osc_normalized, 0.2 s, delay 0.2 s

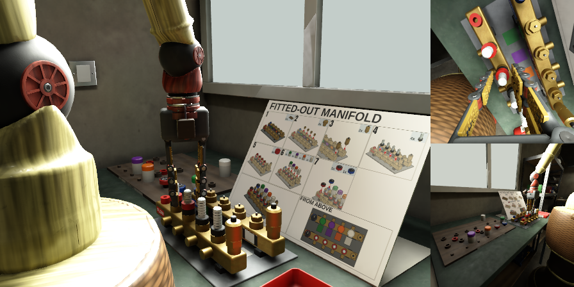R 285 212 953, -1 0 -100, 98 -19 0, 36. Base. Camera 104 -442 1215, 34 91 -22, 93 -36 -3

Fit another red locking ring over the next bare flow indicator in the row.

[0.002, 0.179, 0.157, 0.004, -0.004, 0.136, 0.40, 0.000, 0.000, 0.000]
